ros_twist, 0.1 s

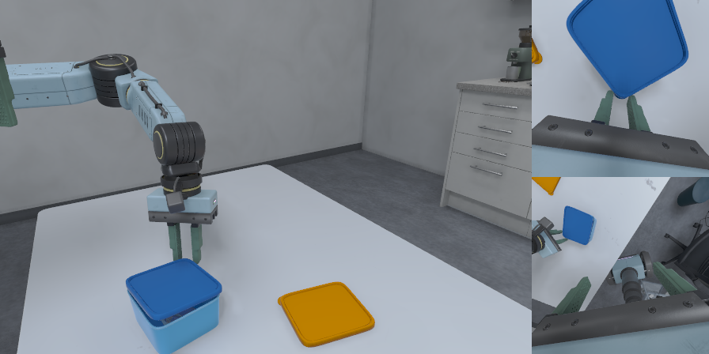R 422 0 357, 0 0 -100, 0 -100 0, 110. L 518 243 68, 1 -10 -100, -99 -16 1, 25. Camera 815 -232 425, -27 89 -36, 96 28 -3

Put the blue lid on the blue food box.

right_twist: {linear: {x: 0.000, y: 0.000, z: 0.000}, angular: {x: 0.00, y: 0.00, z: 0.00}}
right_gripper: {position: 0.110}
left_twist: {linear: {x: 0.017, y: -0.015, z: -0.002}, angular: {x: 0.00, y: 0.00, z: 0.00}}
left_gripper: {position: 0.019}
